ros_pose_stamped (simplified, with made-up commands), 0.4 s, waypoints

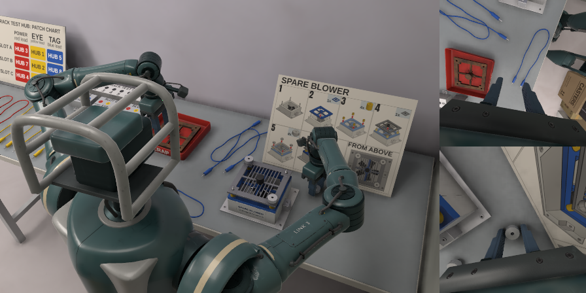R 594 -138 16, 0 1 -100, 99 -12 0, 34. L 379 279 223, 1 0 -100, -98 -22 0, 42. Base. Camera -224 -486 968, 56 50 -66, 62 -78 -7
right_pose: {position: {x: 0.5944, y: -0.1382, z: 0.0163}, orientation: {x: -0.749, y: -0.663, z: -0.005, w: 0.003}}
right_gripper: {position: 0.0338}
left_pose: {position: {x: 0.3786, y: 0.2793, z: 0.2231}, orientation: {x: -0.780, y: 0.626, z: -0.002, w: 0.001}}
left_gripper: {position: 0.0419}
base: {forward: 0.0000, left: 0.0000, turn_left: 0.000}

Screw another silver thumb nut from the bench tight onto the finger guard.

right_pose: {position: {x: 0.5943, y: -0.1381, z: 0.0165}, orientation: {x: -0.749, y: -0.663, z: -0.005, w: 0.003}}
right_gripper: {position: 0.0159}
left_pose: {position: {x: 0.3783, y: 0.2794, z: 0.2232}, orientation: {x: -0.779, y: 0.627, z: -0.003, w: 0.002}}
base: {forward: -0.0001, left: -0.0001, turn_left: 0.000}
